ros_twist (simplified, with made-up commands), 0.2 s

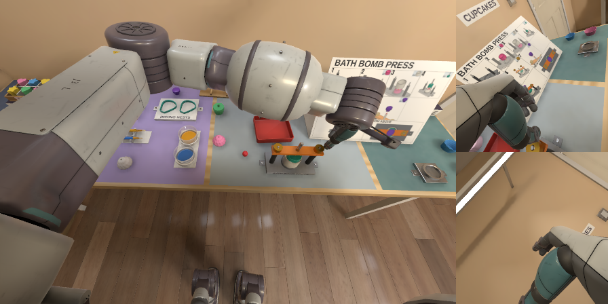R 528 -436 654, 63 78 5, 76 -62 20, 119, tips 21 -14 152, 30 130 154, 6 130 155. L 542 -313 129, 0 0 -100, -77 63 0, 31, tips 21 -35 152, 34 -86 154, 9 -87 154. Base. Head 4 59. Camera 192 4 590, 52 4 -85, 8 -100 0

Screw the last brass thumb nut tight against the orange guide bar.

right_twist: {linear: {x: 0.000, y: 0.000, z: 0.000}, angular: {x: 0.00, y: 0.00, z: 0.00}}
right_gripper: {position: 0.119}
right_thumb: {thumb_x: 0.000, thumb_y: 0.000, thumb_z: 0.000}
right_index: {index_x: 0.000, index_y: 0.000, index_z: 0.000}
right_middle: {middle_x: 0.000, middle_y: 0.000, middle_z: 0.000}
left_twist: {linear: {x: -0.080, y: 0.063, z: 0.000}, angular: {x: 0.00, y: 0.00, z: 0.00}}
left_gripper: {position: 0.037}
left_thumb: {thumb_x: 0.001, thumb_y: 0.011, thumb_z: 0.000}
left_index: {index_x: 0.000, index_y: 0.000, index_z: 0.000}
left_middle: {middle_x: 0.000, middle_y: 0.000, middle_z: 0.000}
cmd_vel: {linear: {x: 0.000, y: 0.000}, angular: {z: 0.00}}
head: {pan: 0.00, tilt: 0.00}
